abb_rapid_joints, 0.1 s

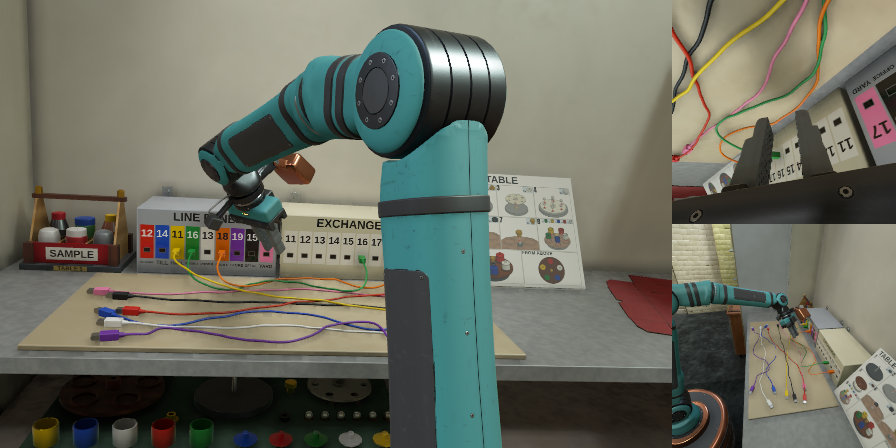R joints -15 7 100 -36 64 82, 771 70 109, 35 -46 -82, 80 60 1, 22. Camera -344 260 381, 94 -27 -19, -26 -96 6
MoveAbsJ [-15.2,6.6,99.6,-36.3,64.0,82.2], vmax, fine, tool0;
g_MoveTo 21.8;

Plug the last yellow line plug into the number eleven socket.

MoveAbsJ [-11.3,4.5,102.3,-37.0,67.9,88.3], vmax, fine, tool0;
